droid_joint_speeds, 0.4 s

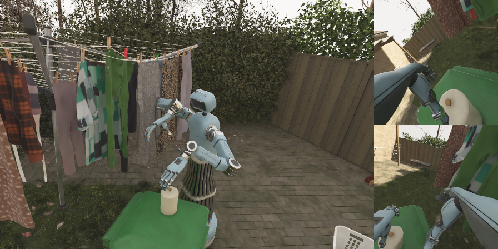R joints 115 28 -60 90 70 -86 99, 495 199 1313, -8 40 -91, 100 3 -8, 108, tips 16 9 119, 25 170 118, 7 170 118, -12 171 113, -29 167 91. L joints 22 75 2 123 47 -88 55, 503 380 1110, 0 0 -100, -93 -37 0, 108, tips 16 -23 126, 25 -155 127, 7 -155 127, -11 -156 122, -28 -156 103. Torso joints 442. Camera 981 1308 1942, -47 -78 -40, -87 48 8

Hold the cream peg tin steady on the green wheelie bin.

[-0.08, -0.05, 0.11, 0.02, -0.09, -0.10, -0.02, 0.00, 0.000, 0.000, 0.000, 0.000, 0.000, 0.000, 0.000, 0.000, 0.000, 0.000, 0.000, 0.000, 0.000, 0.000, 0.000, -0.02, -0.03, 0.03, 0.01, -0.02, -0.01, -0.02, 0.00, 0.000, 0.000, 0.000, 0.000, 0.000, 0.000, 0.000, 0.000, 0.000, 0.000, 0.000, 0.000, 0.000, 0.000, 0.000, -0.010]
